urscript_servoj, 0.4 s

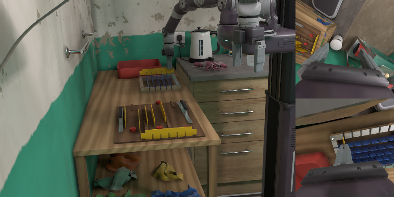R joints 62 84 2 51 1 44 -62, 315 -656 87, 1 0 -100, -1 100 0, 2. L joints 63 2 29 121 0 28 -42, 186 432 318, -1 0 -100, -35 94 0, 94. Torso joints 915. Base. Camera 560 1507 571, -4 -95 -30, -100 6 -6
servoj([1.0743, 1.4635, 0.0266, 0.8912, 0.0091, 0.7596, -1.0877]) # right
rq_move(250) # right
servoj([1.0948, 0.0372, 0.5146, 2.1039, -0.0057, 0.4906, -0.7315]) # left
rq_move(0) # left
set_torso([0.915])
set_base([0.000, 0.000, 0.0000])

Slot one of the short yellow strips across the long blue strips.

servoj([1.0747, 1.5597, 0.0094, 0.8046, 0.0100, 0.7674, -1.0888]) # right
rq_move(255) # right
set_base([0.000, 0.000, 0.0001])
